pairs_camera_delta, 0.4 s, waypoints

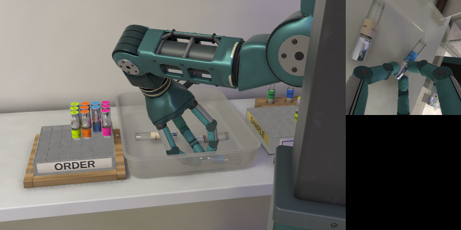R 54 73 786, 53 82 22, 16 16 -97, 18, tips 0 -17 152, 15 8 152, -15 9 153. Base. Camera 427, 1 -90 -43

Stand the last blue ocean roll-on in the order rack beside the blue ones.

position x=+1 y=-27 z=-14 rotation rx=-0.1 ry=+0.0 rz=+0.2 grip=-18 thumb thumb_x=+0 thumb_y=+5 thumb_z=-2 index index_x=-6 index_y=-3 index_z=-2 middle middle_x=+6 middle_y=-4 middle_z=-3 | base forward=+0 left=+0 turn_left=+0.0
